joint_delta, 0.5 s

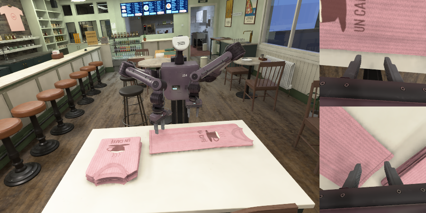R joints 120 28 -119 93 -74 25 -82, 519 -147 156, 0 1 -100, 81 -59 0, 48. L joints 136 26 -122 140 -51 21 25, 292 80 129, -2 -4 -100, 10 -99 3, 48. Torso joints 666. Base. Camera 1468 -55 752, -91 -8 -42, -5 100 -7

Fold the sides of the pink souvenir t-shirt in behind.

R499500500500501499500500 L520486478502505498499500 B500500500
